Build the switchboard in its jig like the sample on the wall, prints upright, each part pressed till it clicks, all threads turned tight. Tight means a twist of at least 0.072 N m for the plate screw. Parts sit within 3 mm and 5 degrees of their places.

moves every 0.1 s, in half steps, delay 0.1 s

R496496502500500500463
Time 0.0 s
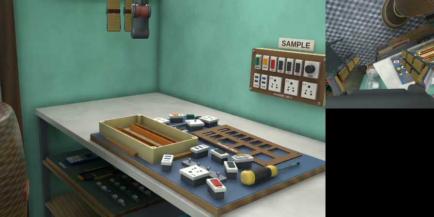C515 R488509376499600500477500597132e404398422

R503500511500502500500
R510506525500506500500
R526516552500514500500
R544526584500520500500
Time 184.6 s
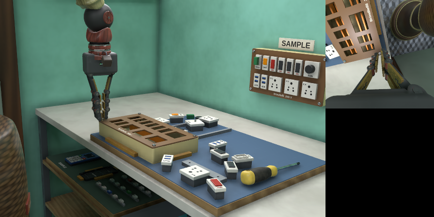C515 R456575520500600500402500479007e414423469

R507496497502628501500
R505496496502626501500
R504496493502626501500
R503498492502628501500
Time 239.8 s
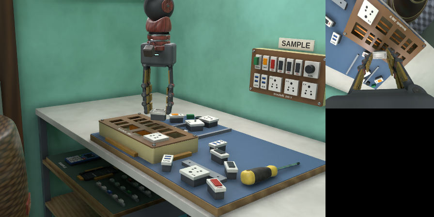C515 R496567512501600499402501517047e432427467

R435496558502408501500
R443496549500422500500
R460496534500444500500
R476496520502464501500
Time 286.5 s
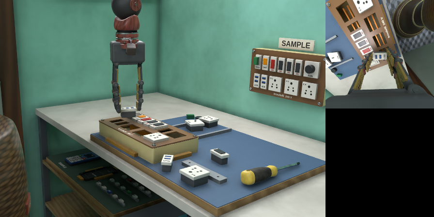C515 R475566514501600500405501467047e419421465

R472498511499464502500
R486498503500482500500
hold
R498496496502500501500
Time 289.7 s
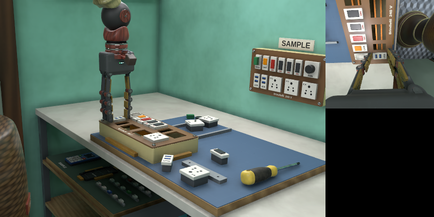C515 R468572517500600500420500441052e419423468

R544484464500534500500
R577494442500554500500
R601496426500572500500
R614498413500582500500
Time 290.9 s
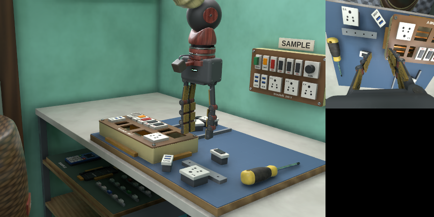C515 R529572472499600501438499578055e451434451

R549500463499538497500
R521498482499518497500
hold
hold
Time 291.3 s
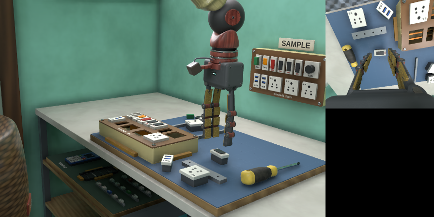C515 R535573467500600501452499588055e455437449

hold
hold
hold
R500508500
R499518502499500502500
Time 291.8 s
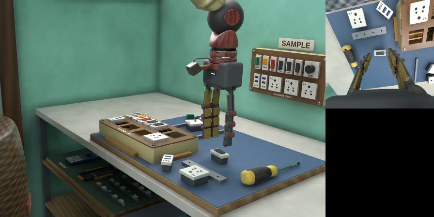C515 R535573467500600500452500588055e455437449

R499526502
R500524500
R499522497
R498520496
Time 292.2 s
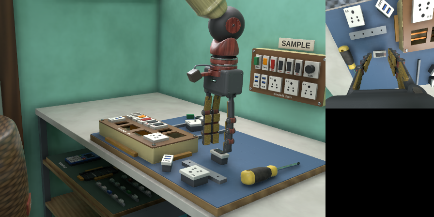C515 R535578468499600500452500588055e458440450

R498512499
R498504499
hold
R499498497501500498483
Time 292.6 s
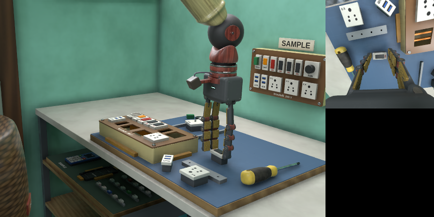C515 R535581468499600500452500588055e458441450

hold
hold
R498496499
hold
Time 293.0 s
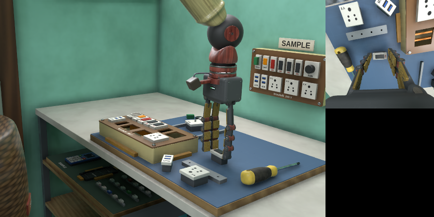C515 R535581468500600500452500588055e458441450

hold
hold
hold
hold
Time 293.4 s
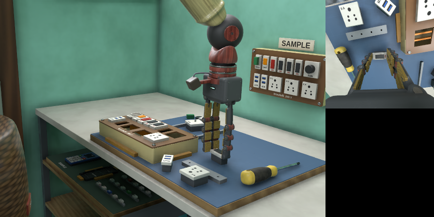C515 R535581468500600500452500588047e458441450

hold
hold
hold
R494474501500494500500
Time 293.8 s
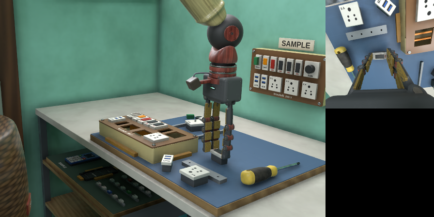C515 R535581468500600500452500588047e458441450

R490448505500486500500
R478420517500468500500
R461416528499448502500
R447438542500424500500
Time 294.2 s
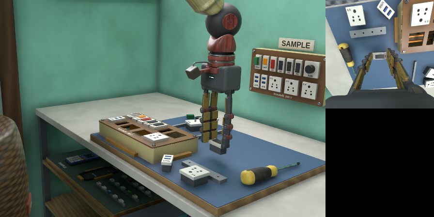C515 R534573469500600500443500582047e454436450

R438470551500408500500
R432494556500398500500
R432498559500396500500
R431498558500396500500
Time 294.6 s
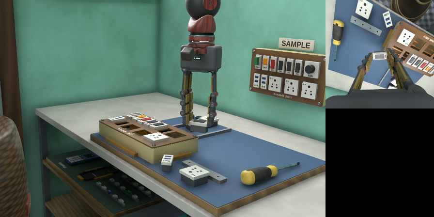C515 R522565479501600500407501535047e444429453

R432496556500398500500
R438496551500408500500
R447496542500422500500
R464498527502444501500
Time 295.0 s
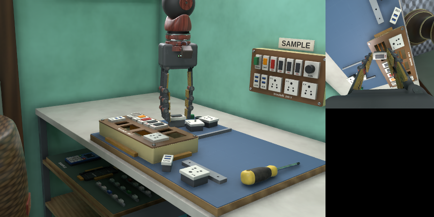C515 R508565492501600500408501460047e435426458

R478498517502464501500
R490496505
hold
R498496499500500500500
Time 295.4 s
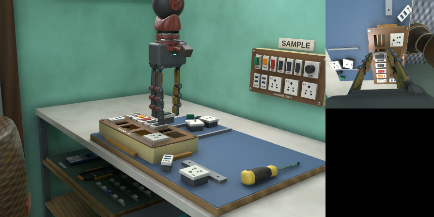C515 R504565496500600500419501441047e433425459

hold
hold
R499504494500498500500
R498512492499498502500
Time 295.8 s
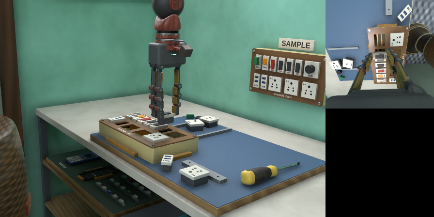C515 R504565496500600500419500441047e433425459

R497518493
R499518497
R498518499
R499516497
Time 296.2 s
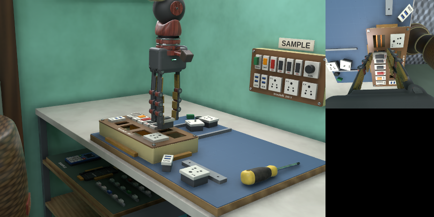C515 R504569495499600499420499440047e435427460

R499518497
R499518497
R498518496
R498522496
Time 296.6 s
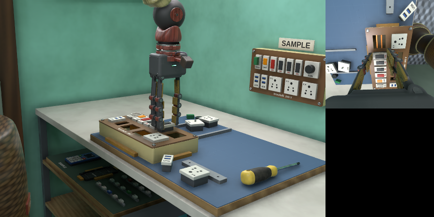C515 R504572496499600500420499440047e437429461

R499520497
R499522497
R499528497
R498532496
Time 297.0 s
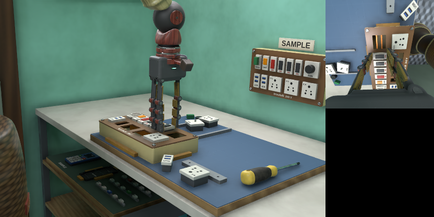C515 R504574496499600500420499440047e439430461

R498532496
hold
hold
R498510496
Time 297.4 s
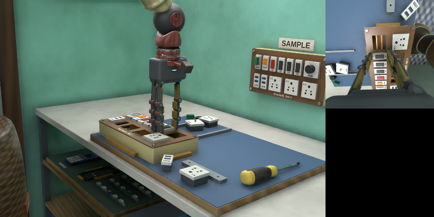C515 R504575496499600500420499440047e440431462

R498498496500500500510
R498496496500500500505
hold
hold
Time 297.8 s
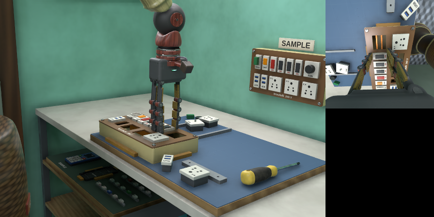C515 R504575496499600500420499440047e439430461

hold
hold
R497492498
R498478499
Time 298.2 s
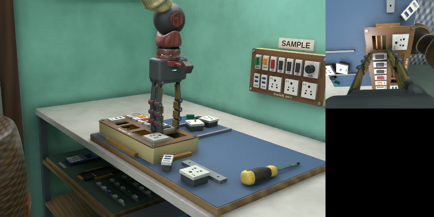C515 R504575495499600500420499440052e439430461

R498466499
R502470501
R506484509500504500503
R523496535500510500500
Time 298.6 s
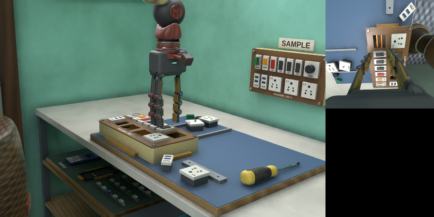C515 R504570496499600500420499440052e436428460

R542498564500518500500
R561502595500524500500
R572502614501530498500
R573506617501532498500
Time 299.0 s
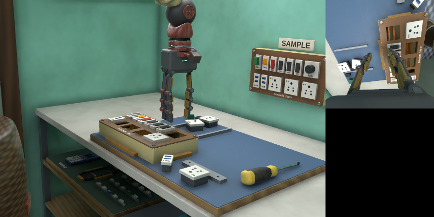C515 R514571511499600499412499452055e442433467

R567506608504530498500
R550504579504522498500
R533500549504514498500
R515496521
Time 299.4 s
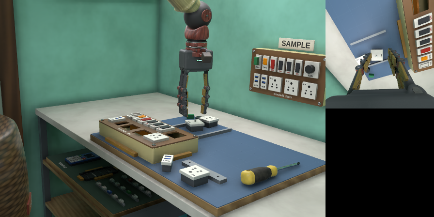C515 R526573531500600499405499469055e452445479

hold
hold
hold
R499498497500500500500
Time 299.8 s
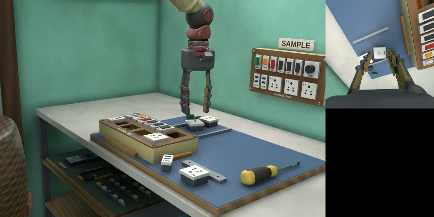C515 R527572532500600500405500470055e453447481

hold
hold
R498518499
R498538499499500502500
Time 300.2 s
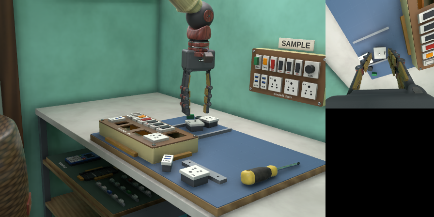C515 R528573532500600500405500470055e453447481

R497544498
R501528498
R498514496
R498504496
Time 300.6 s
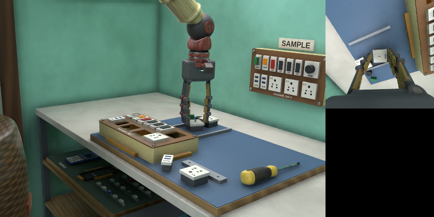C515 R528581533499600499405499470055e456451483

hold
hold
R498496499500500500483
hold
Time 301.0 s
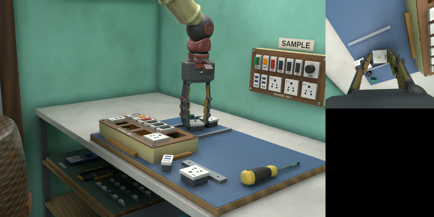C515 R528582532499600500405499470055e456452483

hold
hold
hold
hold
hold
